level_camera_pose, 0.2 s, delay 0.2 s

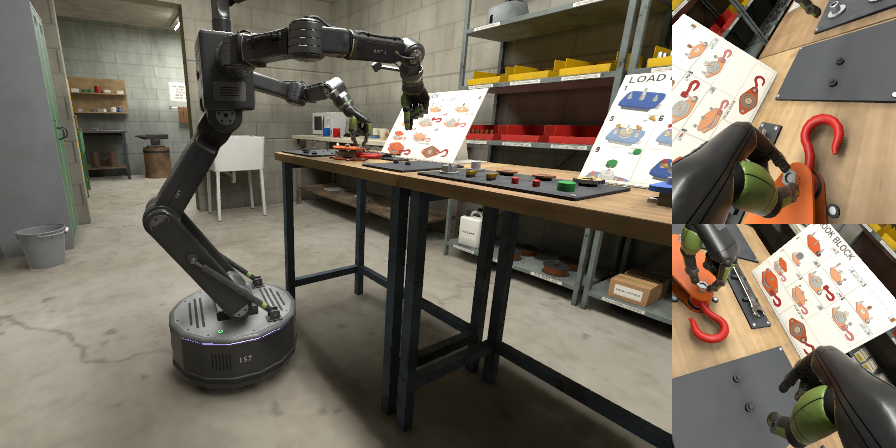R 231 3 1204, 0 100 0, 41 0 91, 14, tips 15 26 124, 15 68 125, 6 44 74, -10 40 66, -21 39 60. L 91 67 1429, -1 100 1, -99 -1 16, 6, tips 15 -32 125, 16 -60 125, 7 -45 63, -10 -43 56, -22 -42 51. Base. Camera 996, 0 26 96, 100 -1 0
R558501551500600500541500591014t500500500i500500500m500500500r500500500l500500500 L523517607499600501401499516006t500500500i500500500m500500500r500500500l500500500 B500500500

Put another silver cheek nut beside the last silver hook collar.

Rr500500499l500499499 L523517607499600501401499516011t500505500i500495500l501501501
